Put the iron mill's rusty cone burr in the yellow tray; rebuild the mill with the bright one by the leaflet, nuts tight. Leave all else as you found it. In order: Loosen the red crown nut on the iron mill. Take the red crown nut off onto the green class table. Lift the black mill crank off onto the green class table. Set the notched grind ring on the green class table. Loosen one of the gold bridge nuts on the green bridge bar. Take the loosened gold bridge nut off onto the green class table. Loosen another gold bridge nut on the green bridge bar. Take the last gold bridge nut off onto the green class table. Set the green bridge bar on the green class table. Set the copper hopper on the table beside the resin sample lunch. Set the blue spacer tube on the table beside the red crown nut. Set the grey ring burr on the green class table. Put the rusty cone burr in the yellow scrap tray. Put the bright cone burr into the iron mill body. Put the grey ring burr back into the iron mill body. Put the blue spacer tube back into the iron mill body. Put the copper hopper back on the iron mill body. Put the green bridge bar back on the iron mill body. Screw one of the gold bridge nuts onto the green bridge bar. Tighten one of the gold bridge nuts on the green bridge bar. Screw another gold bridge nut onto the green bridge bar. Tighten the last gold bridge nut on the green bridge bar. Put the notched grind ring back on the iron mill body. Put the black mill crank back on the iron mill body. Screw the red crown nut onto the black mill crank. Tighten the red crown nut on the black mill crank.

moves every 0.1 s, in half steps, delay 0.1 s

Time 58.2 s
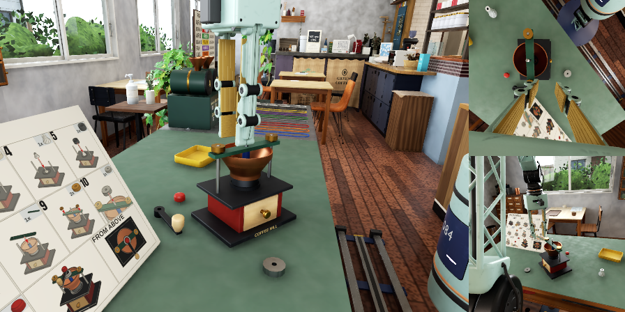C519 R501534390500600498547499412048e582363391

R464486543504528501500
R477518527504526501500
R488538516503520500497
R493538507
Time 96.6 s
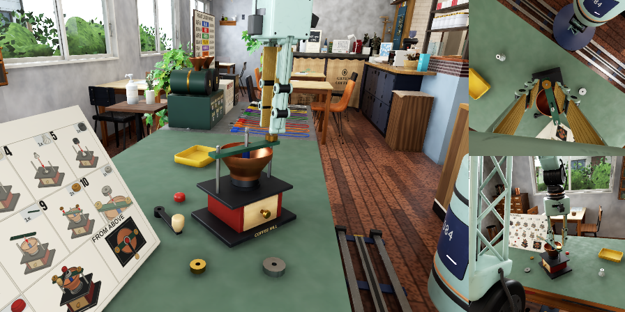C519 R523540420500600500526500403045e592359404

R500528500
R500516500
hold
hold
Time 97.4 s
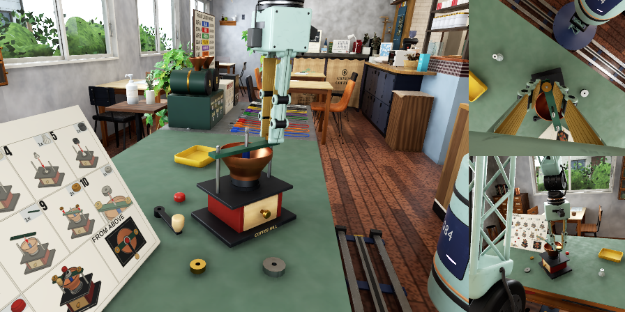C519 R523544420500600500526500403031e587361406

hold
hold
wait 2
R499500499500466500500
R499500499500432500500
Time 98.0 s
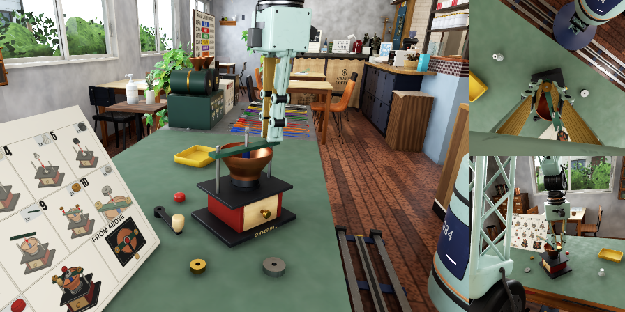C519 R523544420500600500526500403025e587361406

R499500499500418500500
R499500499500418500500
R499500499500416500500
R499500499500416500500
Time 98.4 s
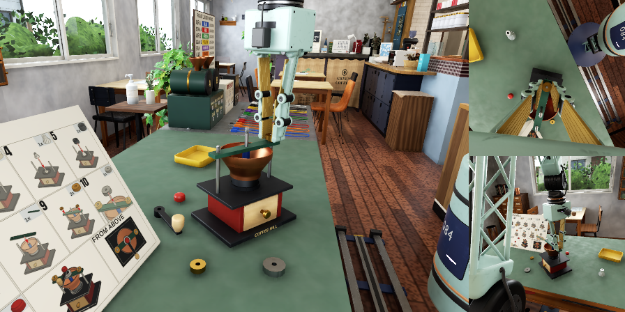C519 R523544420500600500573500431025e587362406

R499500499500416500500
R499500499500418500500
R499500499500418500500
R499500499500416500500
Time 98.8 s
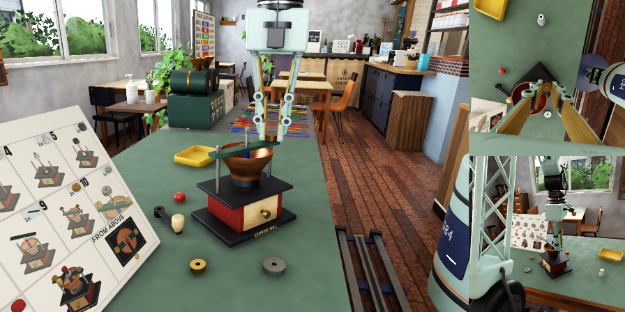C519 R523544420500600500599500487025e587362406

R499500499500416500500
R499500499500418500500
R499500499500418500500
R499500499500416500500
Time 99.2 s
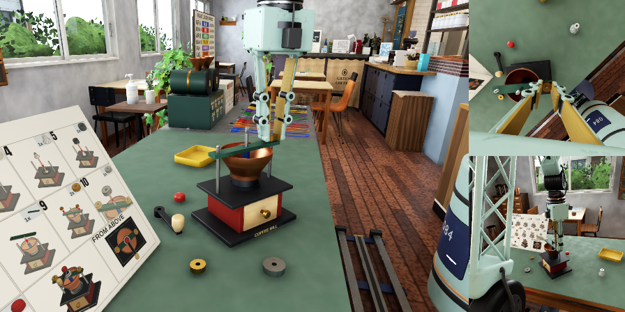C519 R523544420500600500588500547025e587362406

R499500499500416500500
R499500499500416500500
R499500499500418500500
R499500499500418500500
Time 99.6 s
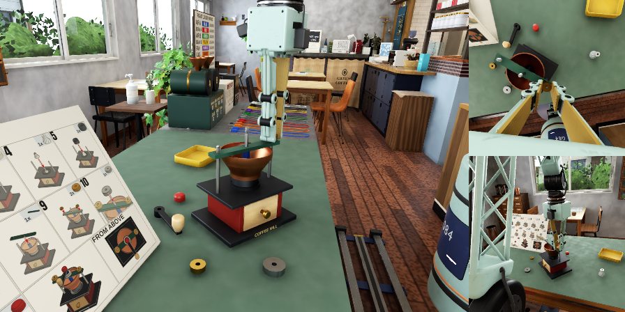C519 R523544420500600500544500590025e587362406

R499500499500418500500
R499500499500416500500
R499500499500416500500
R499500499500418500500
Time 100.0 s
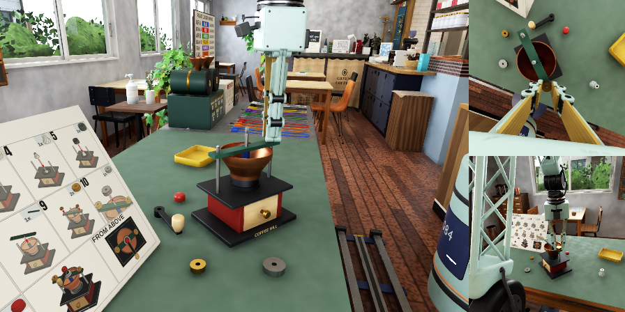C519 R523544420500600500484500599025e587362405

R499500499500416500500
R499500499500416500500
R499500499500418500500
R499500499500418500500
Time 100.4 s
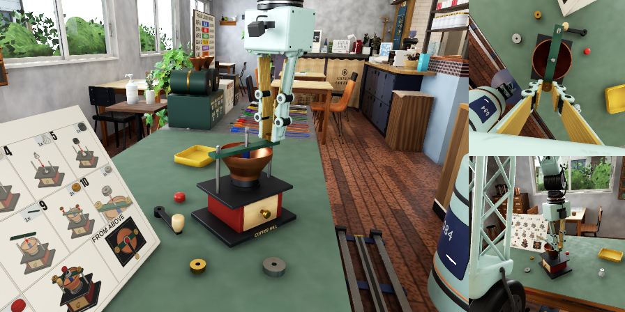C519 R523544420500600500429500570025e587361405

R499500499500416500500
R499500499500416500500
R499500499500418500500
R499500499500418500500
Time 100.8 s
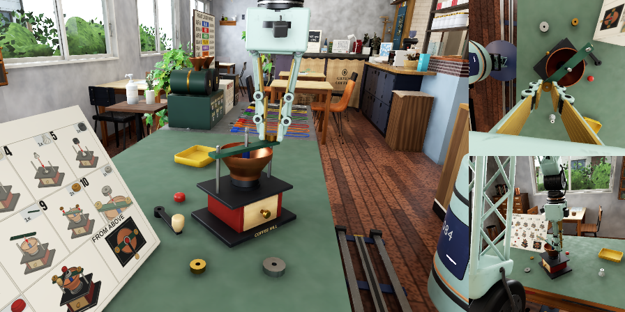C519 R523544420500600500401500516025e587361405

R499500499500416500500
R499500499500416500500
R499500499499418499500
R499500499500418500500
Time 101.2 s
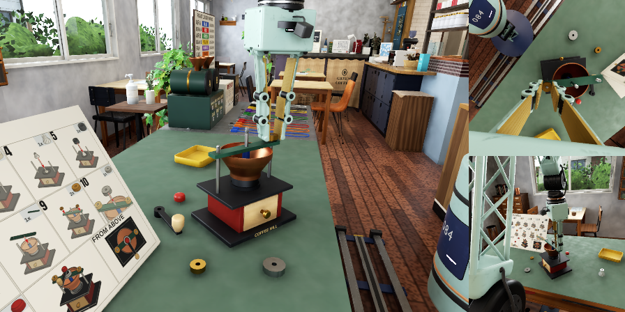C519 R523544420500600500411500455025e587361405

R499500499500416500500
R499500499500422500500
R499500499500452500500
hold
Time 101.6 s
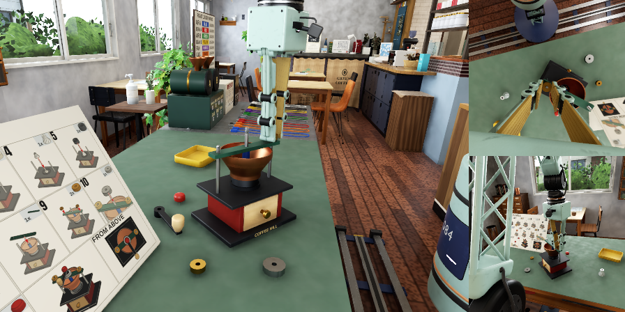C519 R523544420500600500452500412025e587361405

hold
hold
R499500499500500500513
hold
hold
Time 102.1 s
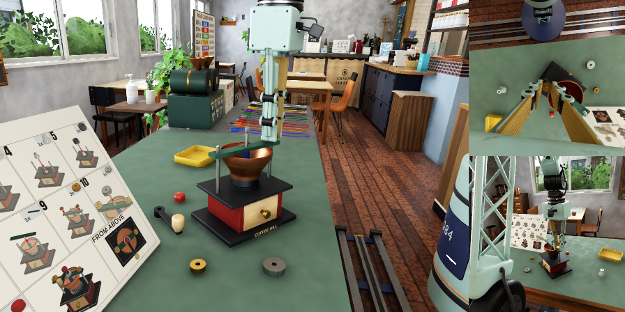C519 R523544420500600500458500409025e587361405

hold
hold
hold
R500500500500518500500
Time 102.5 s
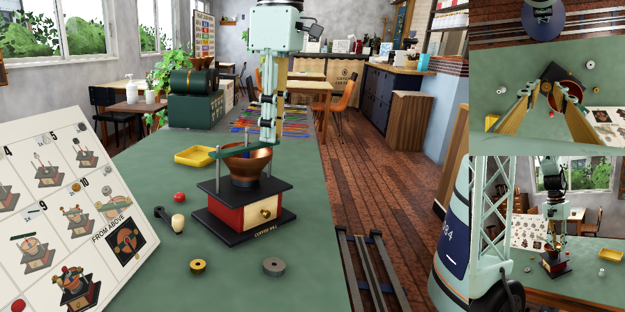C519 R523544420500600500458500409038e587361405

R500500500500552500500
R500500500500574500500
R500500500500582500500
R500500500500584500500
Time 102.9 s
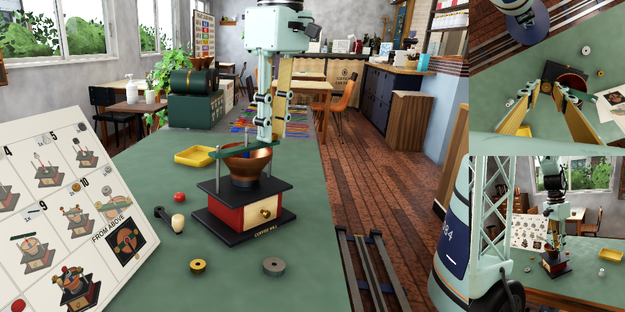C519 R523544420500600500426500433038e587361405

R500500500500582500500
R500500500500582500500
R500500500500582500500
R500500500500582500500
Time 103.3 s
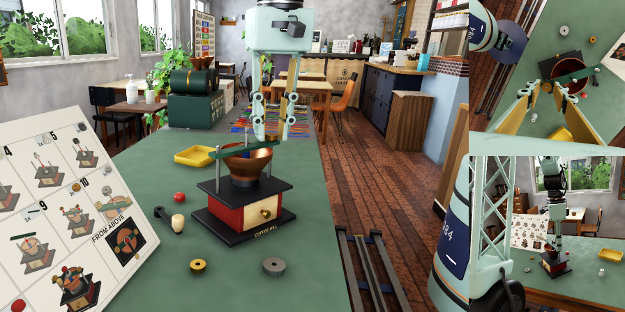C519 R523544420500600500401500490038e587361405

R500500500500582500500
R500500500500582500500
R500500500500580500500
R500500500500580500500
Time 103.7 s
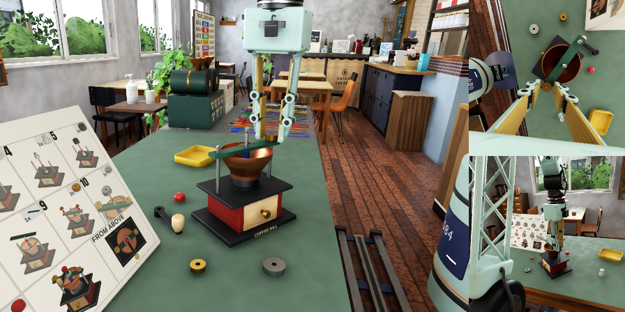C519 R523544420500600500413500550038e587361405

R500500500500582500500
R500500500500582500500
R500500500500582500500
R500500500500582500500
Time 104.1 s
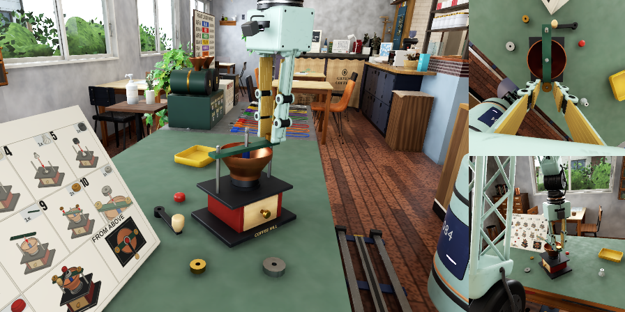C519 R523544420500600500458500591038e587361405

R500500500500582500500
R500500500500582500500
R500500500500582500500
R500500500500582500500
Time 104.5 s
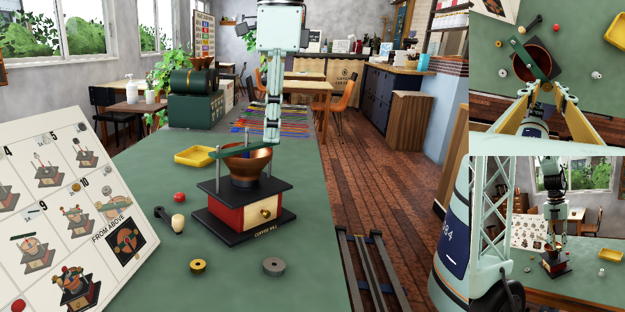C519 R523544420500600500520500598038e587361405

R500500500500582500500
R500500500500582500500
R500500500500582500500
R500500500500582500500
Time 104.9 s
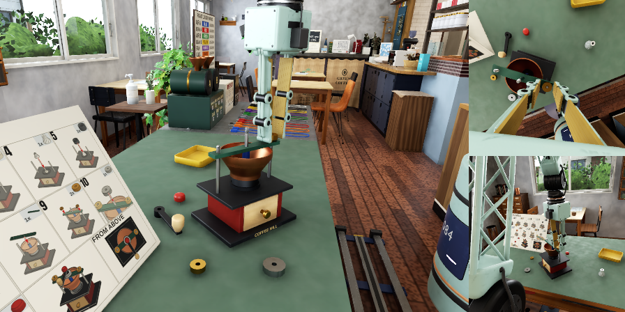C519 R523544420500600500574500568038e587361405

R500500500500582500500
R500500500500580500500
R500500500500580500500
R500500500500582500500
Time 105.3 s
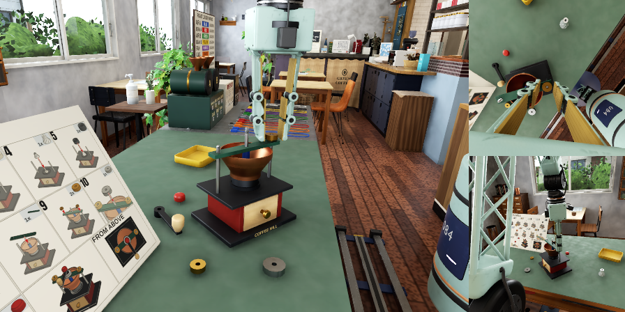C519 R523544420500600500599500512038e587361405

R500500500500582500500
R500500500500582500500
R500500500500582500500
R500500500500582500500
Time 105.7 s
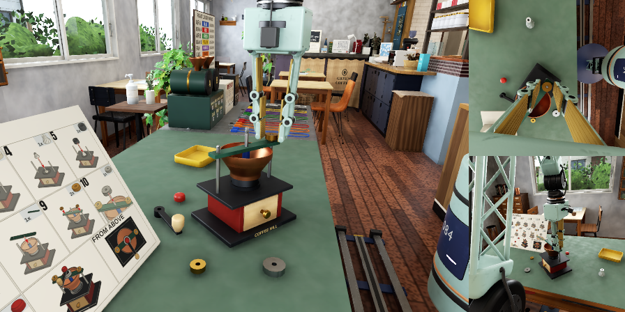C519 R523544420500600500588500452038e587362405

R500500500500582500500
R500500500500582500500
R500500500500568500500
R500500500500536500500
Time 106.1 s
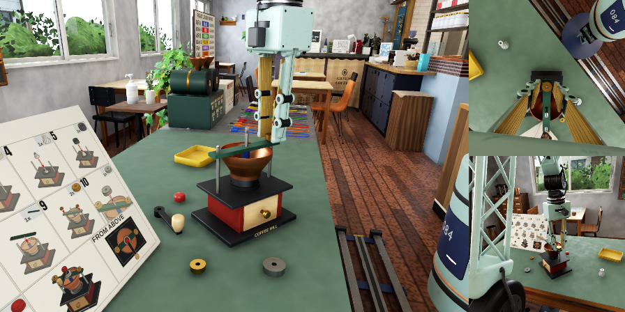C519 R523544420500600500544500410038e587362406

R500500500500510500500
hold
R500500500500500500462
hold
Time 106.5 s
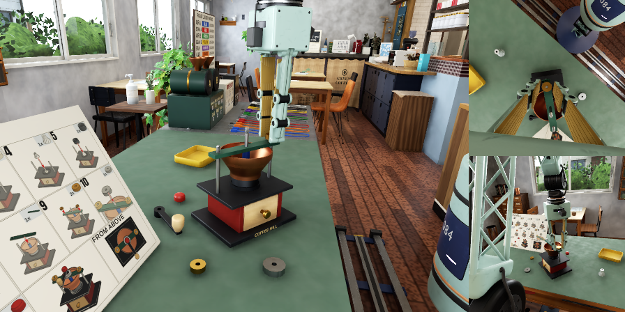C519 R523544420500600500535500406038e587362406

hold
hold
hold
hold
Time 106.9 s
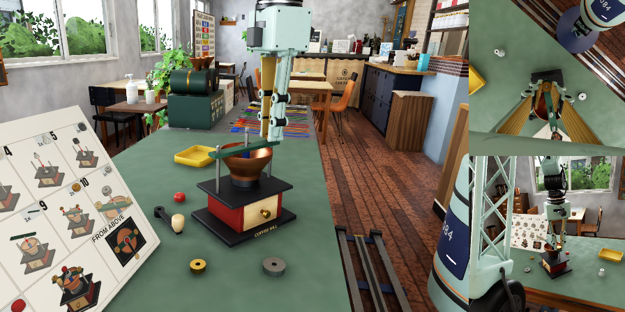C519 R523544420500600500535500406025e587362406

R500500500500486500500
R500500500500454500500
R500500500500428500500
R500500500500420500500
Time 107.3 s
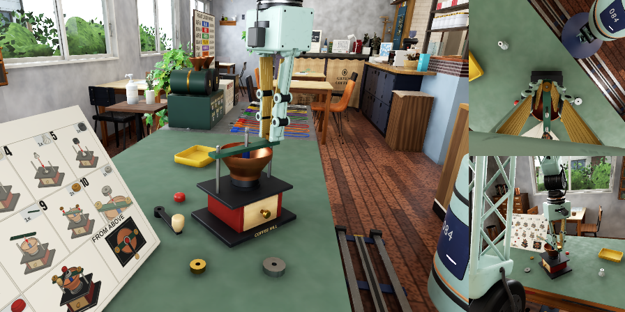C519 R523544420500600500555500417025e587362406

R500500500500418500500
R500500500500418500500
R500500500500418500500
R500500500500418500500
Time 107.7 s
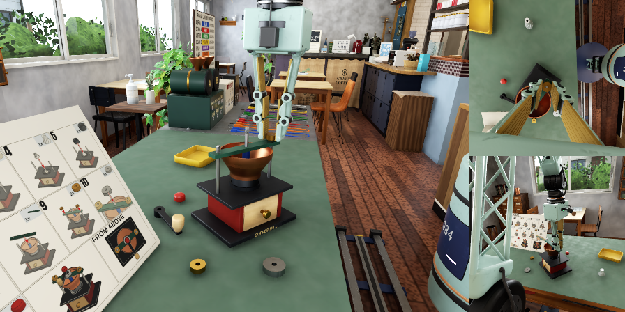C519 R523544420500600500593500464025e587362405

R500500500500418500500
R500500500500418500500
R500500500500418500500
R500500500500418500500
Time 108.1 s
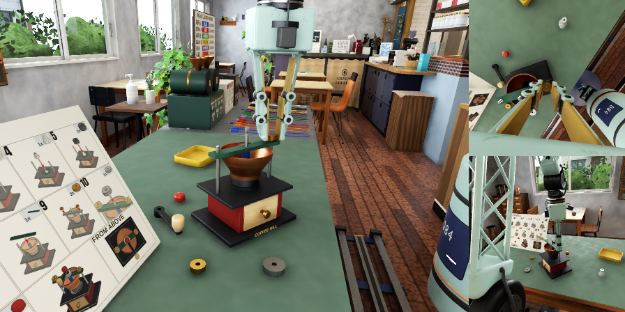C519 R523544420500600500597500526025e587361405

R500500500500418500500
R500500500500418500500
R499500499500418500500
R499500499500418500500
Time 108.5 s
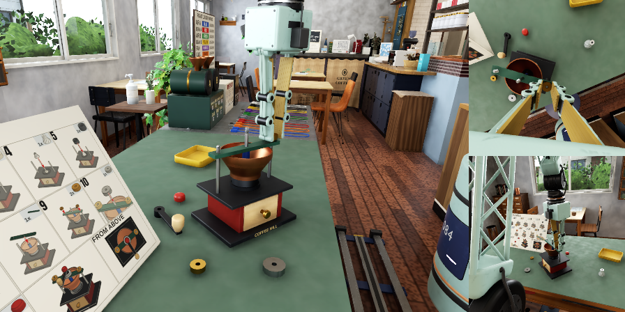C519 R523544420500600500563500577025e588361405

R499500499500418500500
R497500500500418500500
R499500499500416500500
R499500499500418500500
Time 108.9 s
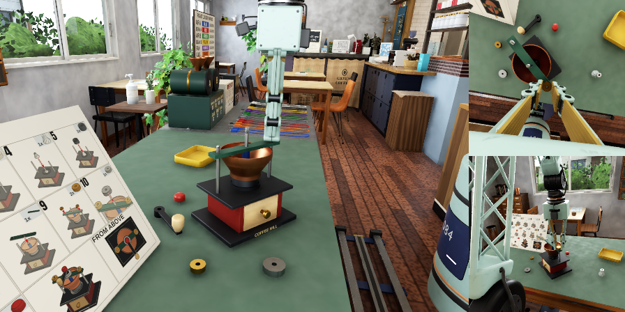C519 R523544420500600500506500600025e588361405

R499500499500418500500
R499500499500418500500
R499500499500418500500
R499500499500418500500
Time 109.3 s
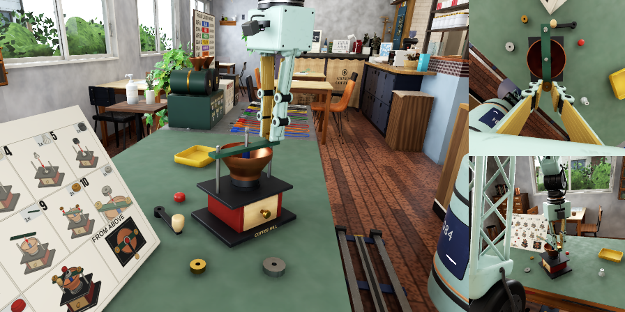C519 R523544420500600500447500584025e588361405

R499500499500418500500
R499500499500418500500
R499500499500418500500
R499500499500418500500
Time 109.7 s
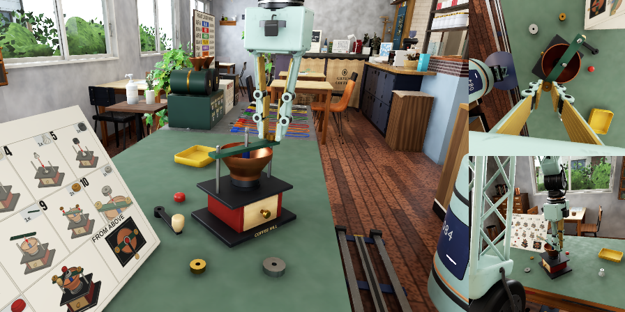C519 R523544420500600500407500537025e588361406

R499500499500418500500
R500500497500418500500
R500500497500418500500
R500500497500418500500
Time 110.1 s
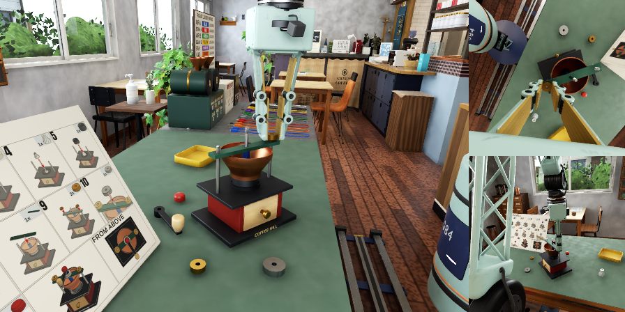C519 R523544420500600500403500476025e588361406

R500500497500418500500
R500500497500418500500
R500500497500418500500
R500500497500426500500
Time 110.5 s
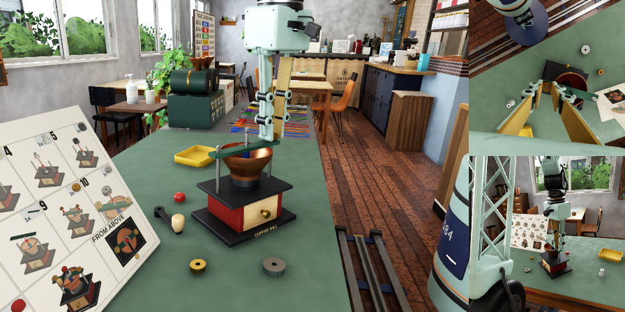C519 R523544420500600500435500424025e588361406

R500500497500456500500
hold
hold
R500500497500500500513
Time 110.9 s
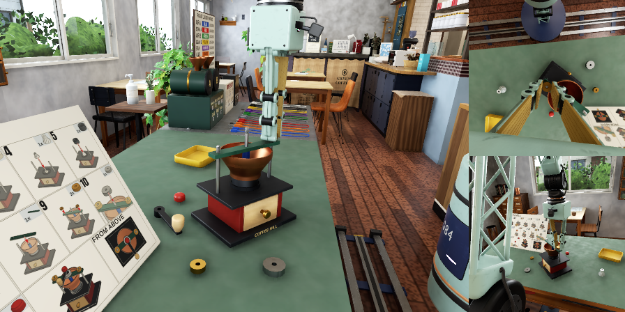C519 R523544420500600500459500409025e588361406

hold
hold
R500500500
R501500501500502500500
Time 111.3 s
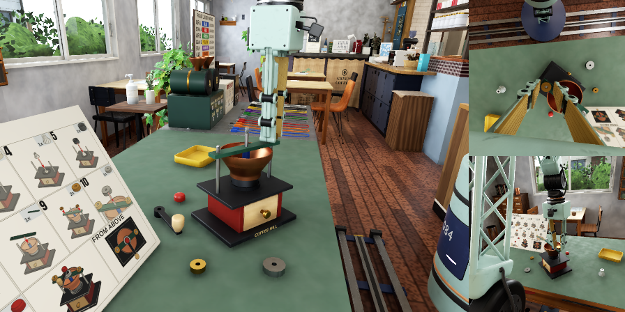C519 R523544420500600500459500409038e588361405

R500500500500522500500
R500500500500556500500
R500500500500578500500
R500500500500582500500
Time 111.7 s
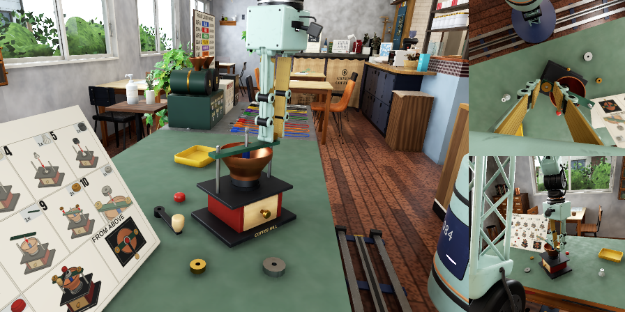C519 R523544420500600500436500424038e588361405

R500500500500582500500
R500502500500582500500
R500500500500582500500
R500500500500582500500
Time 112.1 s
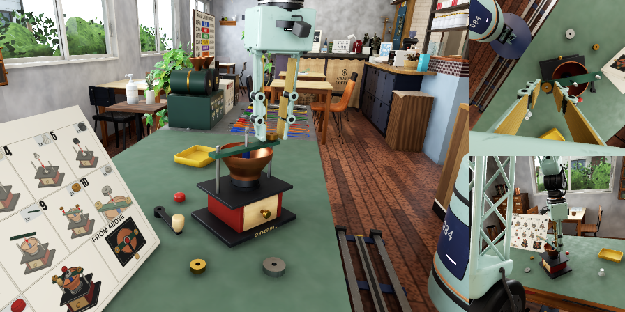C519 R523544420500600500403500476038e588361405

R500500500500582500500
R500500500500582500500
R500500500500582500500
R500500500500582500500
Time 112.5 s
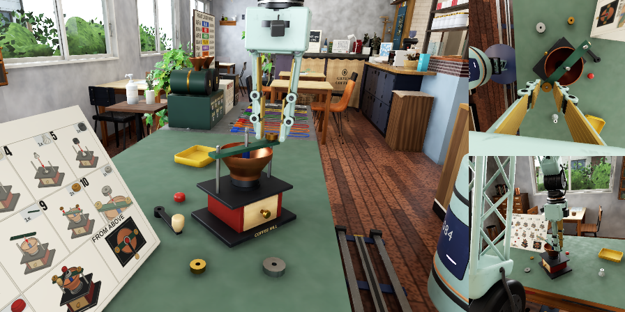C519 R523544420500600500407500537038e588361405

R500500500500580500500
R500500500500580500500
R500500500500582500500
R500500500499582499500
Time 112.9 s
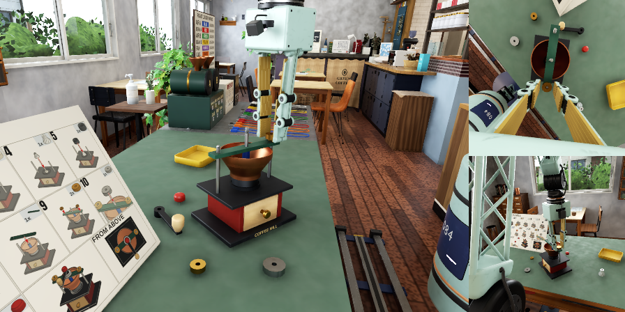C519 R523544420500600500446500584038e588361405

R500500500499582499500
R500500500500582500500
R500500500500582500500
R500500500500582500500
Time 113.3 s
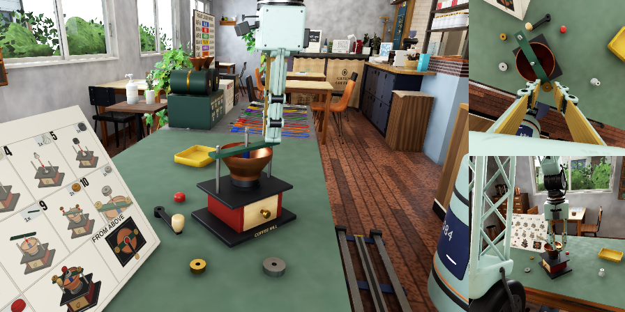C519 R523544420500600500506500600038e587361405

R500500500500582500500
R500500500500582500500
R500500500500582500500
R500500500500582500500
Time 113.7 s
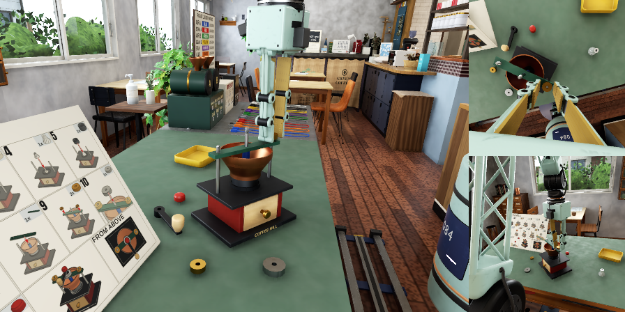C519 R523544420500600500563500577038e588361405

R500500500500582500500
R500500500500582500500
R500500500500580500500
R500500500500580500500
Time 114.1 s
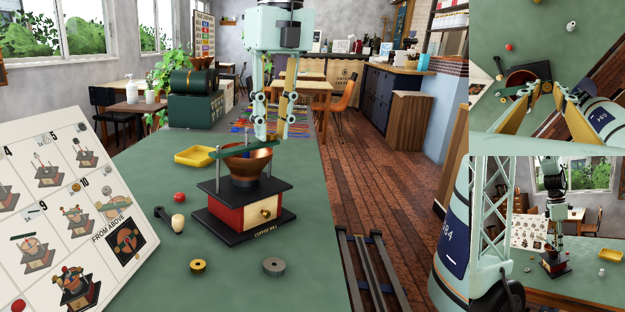C519 R523544420500600500597500526038e588361405

R500500500500582500500
R500500500500582500500
R500500500500582500500
R500500500500582500500
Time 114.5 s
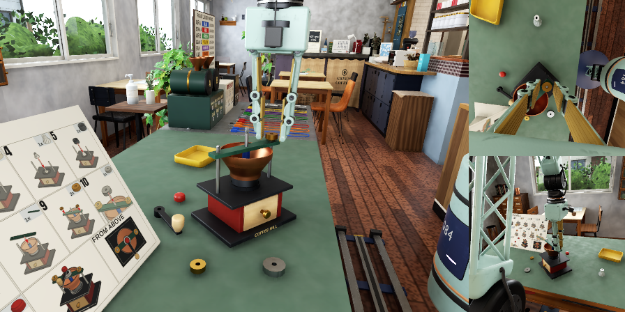C519 R523544420500600500594500465038e587361405

R500500500500582500500
R500500500500582500500
R500500500500582500500
R500500500500566500500
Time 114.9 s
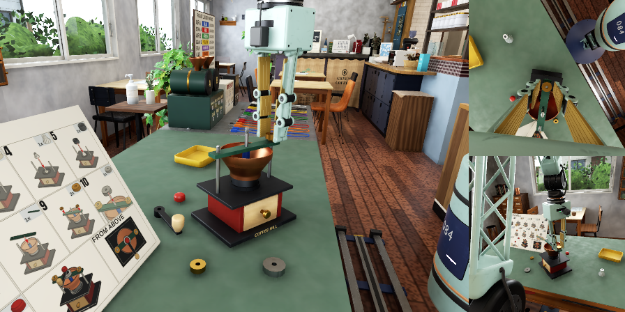C519 R523544420500600500555500417038e587361405

R500500500500534500500
hold
hold
R500500500500498500462
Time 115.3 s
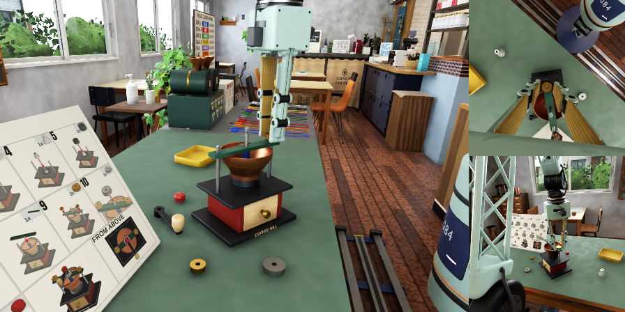C519 R523544420500600500535500406038e587361406

hold
hold
hold
hold
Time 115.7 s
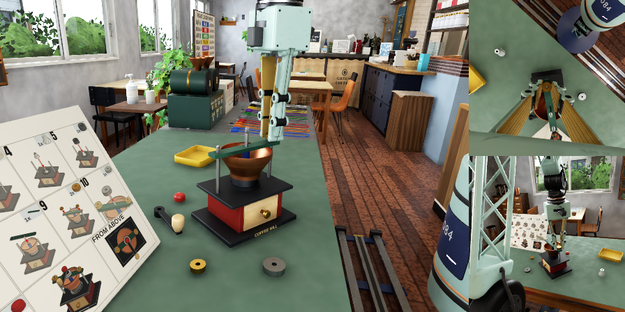C519 R523544420500600500535500406025e587361406

hold
R500500500500484500500
R500500500500452500500
R500500500500428500500
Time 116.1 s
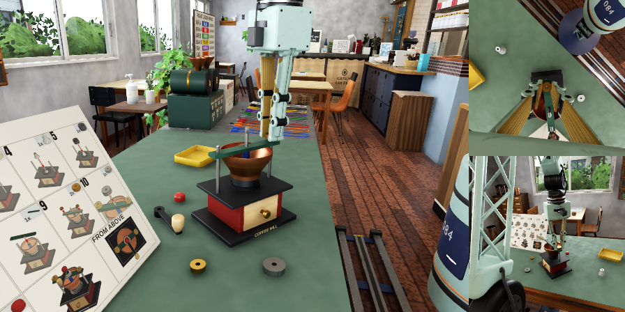C519 R523544420500600500544500410025e587361406

R500500500500418500500
R500500500500418500500
R500500500500418500500
R500500500500418500500
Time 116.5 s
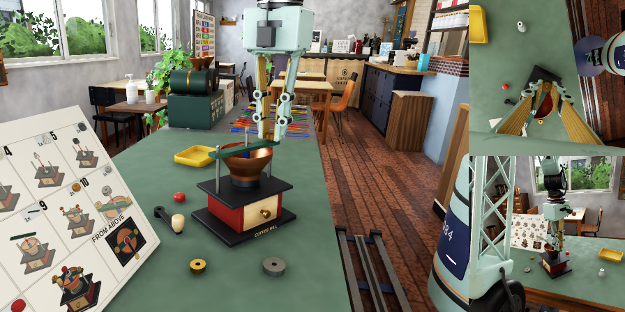C519 R523544420500600500588500452025e587361406

R500500500500418500500
R500500500500418500500
R500500500500418500500
R500500500500418500500
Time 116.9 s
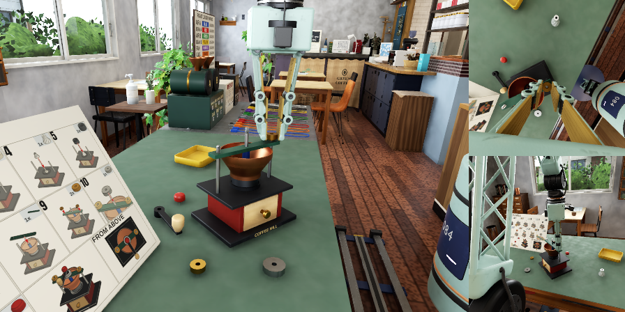C519 R523544420500600500599500512025e587361405

R500500500500418500500
R499500499500418500500
R499500499500418500500
R499500499500418500500
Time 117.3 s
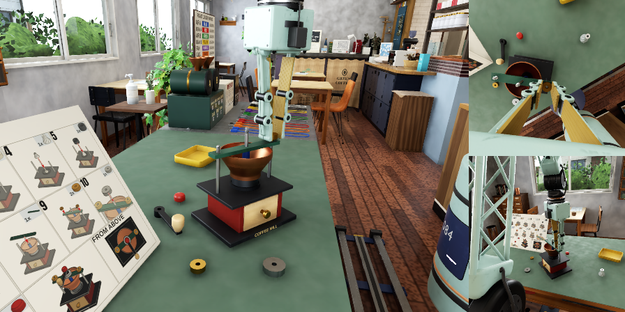C519 R523544420500600500573500568025e588361405

R500500500500418500500
R499500499500418500500
R499500499500418500500
R499500499500418500500
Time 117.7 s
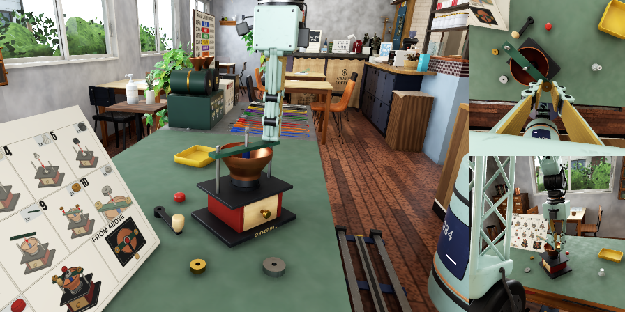C519 R523544420500600500520500598025e588361405

R499500499500418500500
R499500499500420500500
R499500499500420500500
R499500499500418500500
